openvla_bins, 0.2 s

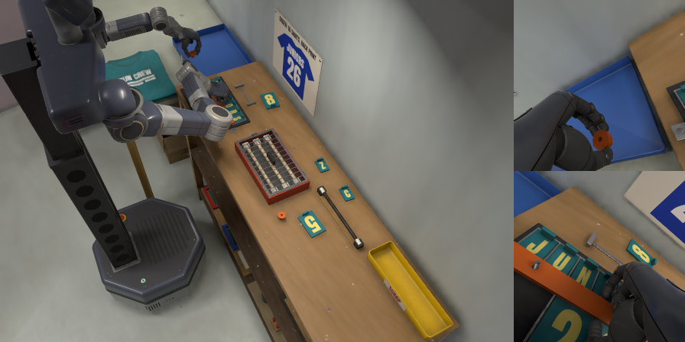R -160 -281 1750, -3 58 82, 90 -34 27, 20, tips 16 22 107, 17 70 107, 6 45 63, -10 43 56, -22 42 51. L -277 -509 1835, 0 60 80, -76 52 -39, 20, tips 14 -28 124, 23 -62 125, 6 -63 125, -10 -43 56, -22 -42 51. Base. Camera 1243, 0 -60 -80

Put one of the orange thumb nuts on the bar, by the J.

128 128 128 128 128 128 64 128 128 128 128 131 128 128 128 131 128 127 131 128 127 131 128 128 128 128 128 128 13 128 128 128 128 128 128 128 128 128 128 128 128 128 128 128 128 128 128
